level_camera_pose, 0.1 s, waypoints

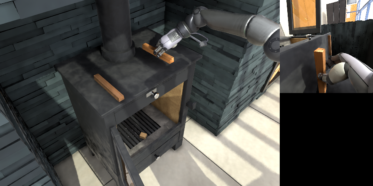R 63 480 740, -43 81 40, -73 -6 -68, 16, tips 13 24 104, 20 52 105, 5 51 105, -8 35 49. Camera 1252, -3 69 73, 100 4 0
R516620435457581540427494432016t500500500i500500500m500500500r500500500

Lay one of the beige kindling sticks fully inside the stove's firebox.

R516620432457581541426494433001t501517494i499493497m499491496
